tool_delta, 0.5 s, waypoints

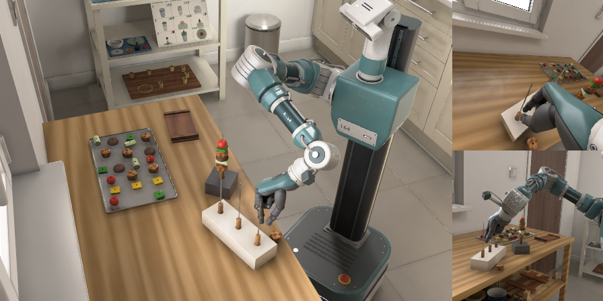R 117 930 867, -13 93 -34, -95 -3 30, 0, tips 15 37 124, 16 55 126, 6 44 65, -10 42 58, -21 41 53. Base. Camera 1820, 1 63 78, 100 -2 0

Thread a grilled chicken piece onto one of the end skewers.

R419455537511501476527t501480500i499521498m500499508r500498506l500498506 B500500500
